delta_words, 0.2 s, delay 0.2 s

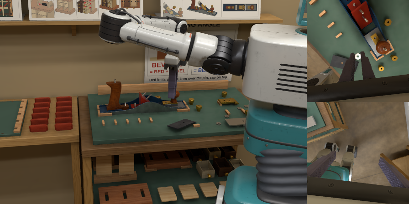R 682 380 1104, 0 100 0, 96 0 -27, 128. L 94 566 1297, 0 100 1, 25 -1 97, 17. Base. Camera 682, 2 42 91, 100 -4 0

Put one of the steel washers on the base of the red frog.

R right 0 tipaway 0 L left 85 up 34 away 12 ccw 10 close 17 B500500500
